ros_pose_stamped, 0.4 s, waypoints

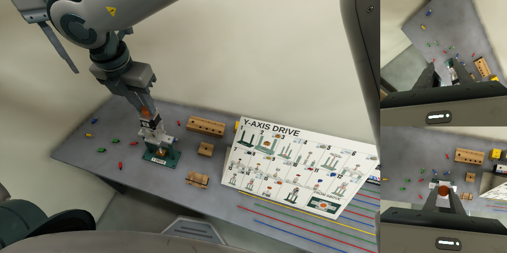R 432 199 1093, 26 -4 -97, -16 -99 -1, 33. L 501 391 1188, 0 0 -100, 82 -58 0, 60. Base. Head 9 50. Camera 129 14 1398, 63 10 -77, 15 -99 0
right_pose: {position: {x: 0.4316, y: 0.1988, z: 1.0929}, orientation: {x: 0.988, y: -0.081, z: 0.131, w: 0.008}}
right_gripper: {position: 0.0326}
left_pose: {position: {x: 0.5009, y: 0.3913, z: 1.1880}, orientation: {x: -0.888, y: -0.460, z: -0.001, w: 0.002}}
left_gripper: {position: 0.0601}
base: {forward: 0.0000, left: 0.0000, turn_left: 0.000}
head: {pan: 0.151, tilt: 0.872}

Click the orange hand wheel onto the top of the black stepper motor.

right_pose: {position: {x: 0.4320, y: 0.1988, z: 1.0796}, orientation: {x: 0.989, y: -0.083, z: 0.122, w: 0.006}}
right_gripper: {position: 0.0227}
left_pose: {position: {x: 0.5023, y: 0.3917, z: 1.1872}, orientation: {x: -0.888, y: -0.460, z: 0.001, w: 0.000}}
base: {forward: -0.0004, left: 0.0000, turn_left: 0.000}
head: {pan: 0.151, tilt: 0.870}
